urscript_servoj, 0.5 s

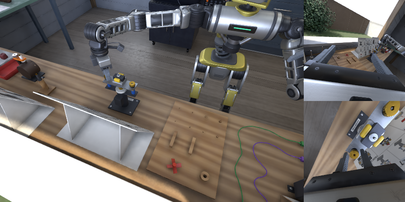R joints 84 68 -65 62 -102 106 -142, 452 -549 192, 0 0 -100, 72 70 0, 36. L joints 26 26 19 138 -101 80 0, 404 177 364, 66 -75 -7, -74 -66 10, 110. Torso joints 399. Base. Camera 952 -175 716, -61 -19 -77, -30 95 0
servoj([1.4629, 1.1836, -1.1388, 1.0819, -1.7718, 1.8453, -2.4817]) # right
rq_move(171) # right
servoj([0.4614, 0.4509, 0.3394, 2.4040, -1.7547, 1.3969, 0.0041]) # left
rq_move(0) # left
set_torso([0.399])
set_base([0.000, 0.000, 0.0000])

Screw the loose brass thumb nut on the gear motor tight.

servoj([1.4632, 1.1845, -1.1393, 1.0826, -1.7714, 1.8453, -2.5006]) # right
rq_move(208) # right
